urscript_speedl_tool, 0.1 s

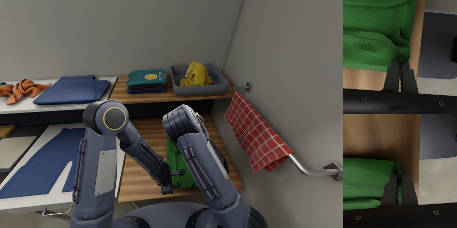R 139 743 226, -31 95 -2, 8 0 -100, 6. L -4 744 214, 21 98 2, 8 0 -100, 3. Base. Head -5 43. Camera 1553, 0 69 72, 100 0 0

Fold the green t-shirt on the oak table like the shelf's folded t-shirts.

speedl(in_tool([0.000, 0.025, -0.001, 0.00, 0.00, 0.00]), a=5) # right
rq_move(239) # right
speedl(in_tool([0.002, 0.029, -0.002, 0.00, 0.00, 0.00]), a=5) # left
rq_move(253) # left
set_base([0.000, 0.000, 0.00])
set_head([0.00, 0.00])
